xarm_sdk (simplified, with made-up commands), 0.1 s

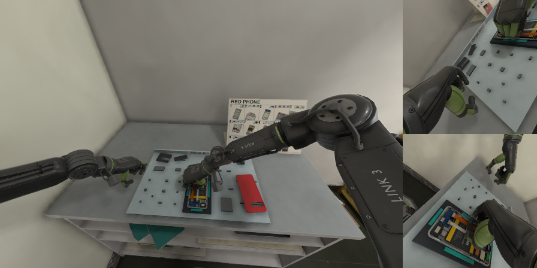R 414 64 29, 1 0 -100, -2 100 0, 0, tips 17 40 106, 19 51 108, 7 43 73, -9 40 65, -21 39 59. L 419 300 70, 1 0 -100, -90 44 -1, 18, tips 17 -24 106, 17 -70 107, 6 -43 74, -10 -40 66, -21 -39 59. Base. Camera 109 9 560, 79 5 -61, 7 -100 0
right.set_servo_cartesian([413.5, 63.9, 29.0, -179.9, 0.3, -178.7])
right.set_gripper_position(0)
right.move_thumb(17.3, 39.5, 106.0)
right.move_index(19.2, 51.1, 107.5)
right.move_middle(6.7, 43.1, 72.7)
right.move_ring(-9.5, 40.1, 64.7)
right.move_little(-21.5, 39.3, 58.5)
left.set_servo_cartesian([418.8, 299.6, 70.1, -179.6, 0.3, -115.8])
left.set_gripper_position(161)
left.move_thumb(16.7, -23.6, 106.3)
left.move_index(17.0, -70.2, 107.4)
left.move_middle(6.4, -43.3, 74.4)
left.move_ring(-10.2, -40.0, 66.2)
left.move_little(-21.1, -39.4, 59.4)
base.move(0.0, 0.0, 0.0)

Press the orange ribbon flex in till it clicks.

right.set_servo_cartesian([413.5, 64.3, 28.5, -179.9, 0.3, -178.7])
right.set_gripper_position(1)
right.move_thumb(17.3, 41.5, 105.0)
right.move_index(20.0, 48.1, 106.3)
right.move_middle(6.7, 43.2, 69.1)
right.move_ring(-9.5, 40.1, 61.7)
right.move_little(-21.4, 39.2, 56.3)
left.set_gripper_position(165)
left.move_thumb(16.6, -23.4, 106.3)
left.move_index(16.5, -70.9, 107.1)
left.move_middle(6.4, -43.4, 73.8)
left.move_ring(-10.4, -40.2, 65.6)
left.move_little(-21.6, -39.4, 59.8)
